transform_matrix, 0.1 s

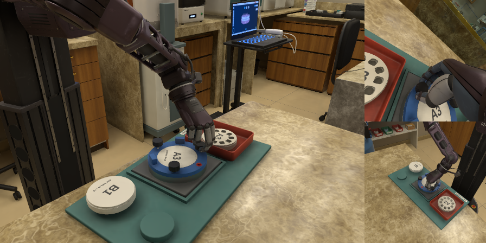R 508 -111 64, -1 1 -100, 87 -49 -1, 17, tips 13 24 104, 20 54 105, 5 53 104, -8 34 50, -18 33 45. Base. Camera 699 -678 427, -34 82 -45, 92 39 0
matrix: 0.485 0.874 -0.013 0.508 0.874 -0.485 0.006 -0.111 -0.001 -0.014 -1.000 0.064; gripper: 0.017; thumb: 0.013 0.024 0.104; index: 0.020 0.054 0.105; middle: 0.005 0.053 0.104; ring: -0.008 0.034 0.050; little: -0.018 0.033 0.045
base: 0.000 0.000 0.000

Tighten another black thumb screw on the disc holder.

matrix: 0.500 0.866 -0.010 0.513 0.866 -0.500 -0.001 -0.113 -0.006 -0.008 -1.000 0.064; gripper: 0.003; thumb: 0.014 0.033 0.102; index: 0.019 0.049 0.104; middle: 0.005 0.051 0.104; ring: -0.008 0.034 0.048; little: -0.018 0.034 0.044
